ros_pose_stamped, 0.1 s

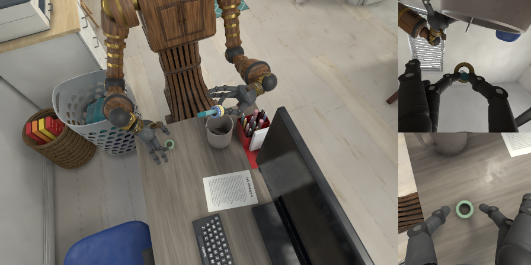R 539 -229 57, 21 54 -82, 94 -34 2, 57, tips 0 -38 145, 23 103 129, 0 36 147, -23 102 129. L 576 21 219, 30 -95 11, 95 28 -14, 8, tips 0 13 144, 23 -87 141, 0 -13 146, -23 -78 145. Camera 1010 -177 928, -46 10 -88, 33 94 -7
right_pose: {position: {x: 0.5386, y: -0.2292, z: 0.0568}, orientation: {x: -0.777, y: -0.551, z: -0.254, w: 0.166}}
right_gripper: {position: 0.0568}
right_thumb: {thumb_x: 0.0000, thumb_y: -0.0381, thumb_z: 0.1446}
right_index: {index_x: 0.0230, index_y: 0.1025, index_z: 0.1292}
right_middle: {middle_x: 0.0000, middle_y: 0.0363, middle_z: 0.1467}
right_ring: {ring_x: -0.0230, ring_y: 0.1023, ring_z: 0.1291}
left_pose: {position: {x: 0.5755, y: 0.0207, z: 0.2187}, orientation: {x: 0.355, y: 0.565, z: -0.484, w: 0.567}}
left_gripper: {position: 0.0082}
left_thumb: {thumb_x: 0.0000, thumb_y: 0.0133, thumb_z: 0.1443}
left_index: {index_x: 0.0230, index_y: -0.0873, index_z: 0.1410}
left_middle: {middle_x: 0.0000, middle_y: -0.0126, middle_z: 0.1457}
left_ring: {ring_x: -0.0230, ring_y: -0.0777, ring_z: 0.1450}

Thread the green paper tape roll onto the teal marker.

right_pose: {position: {x: 0.5389, y: -0.2292, z: 0.0520}, orientation: {x: -0.778, y: -0.551, z: -0.253, w: 0.166}}
right_gripper: {position: 0.0575}
right_thumb: {thumb_x: 0.0000, thumb_y: -0.0390, thumb_z: 0.1446}
right_index: {index_x: 0.0230, index_y: 0.1030, index_z: 0.1290}
right_middle: {middle_x: 0.0000, middle_y: 0.0367, middle_z: 0.1467}
right_ring: {ring_x: -0.0230, ring_y: 0.1020, ring_z: 0.1294}
left_pose: {position: {x: 0.5756, y: 0.0208, z: 0.2187}, orientation: {x: 0.355, y: 0.564, z: -0.484, w: 0.567}}
left_gripper: {position: 0.0000}
left_thumb: {thumb_x: 0.0000, thumb_y: -0.0072, thumb_z: 0.1348}
left_index: {index_x: 0.0230, index_y: -0.0875, index_z: 0.1409}
left_middle: {middle_x: 0.0000, middle_y: 0.0239, middle_z: 0.1218}
left_ring: {ring_x: -0.0230, ring_y: -0.0786, ring_z: 0.1450}
